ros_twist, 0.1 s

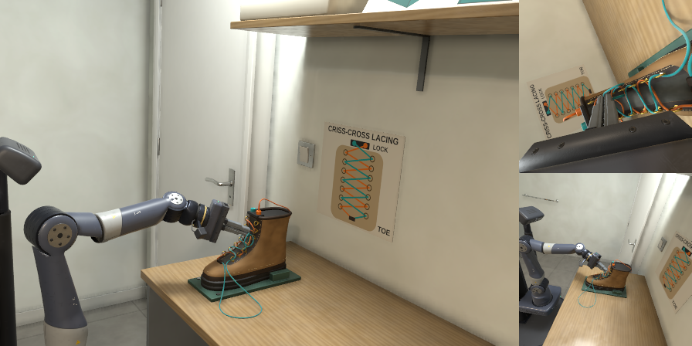R 554 -27 170, 87 -37 -32, -30 12 -95, 1. Base. Camera -205 -1167 642, 56 80 -21, 83 -56 6

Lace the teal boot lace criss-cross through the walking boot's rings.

twist: {linear: {x: -0.053, y: 0.022, z: 0.019}, angular: {x: -0.03, y: 0.03, z: 0.00}}
gripper: {position: 0.000}
cmd_vel: {linear: {x: 0.000, y: 0.000}, angular: {z: 0.00}}
